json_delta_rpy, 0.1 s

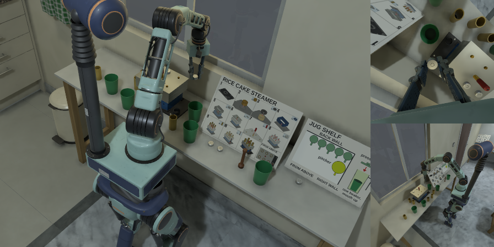R 573 116 236, -1 -1 -100, -76 66 0, 27. Base. Camera -721 -611 1308, 63 37 -69, 56 -83 6

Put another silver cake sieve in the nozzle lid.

{"arm": {"position": {"x": 4.1, "y": 22.8, "z": -4.4}, "grip": 0.00}}
